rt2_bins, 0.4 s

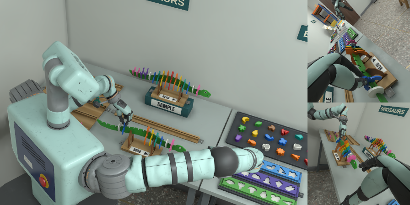R 500 -236 172, -32 32 -89, 41 89 17, 81, tips 13 -10 103, 18 89 104, 3 90 105. L 427 179 122, 3 -3 -100, -47 88 -4, 0, tips 13 -34 104, 14 -46 105, 5 -37 56. Base. Camera -416 -812 1354, 54 53 -65, 74 -67 7

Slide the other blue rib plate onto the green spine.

0 128 128 128 128 128 128 0 128 128 128 128 128 128 128 128 128 128 129 125 126 128 130 255 128 128 128 128 128 128 128 128 128 128 128 128
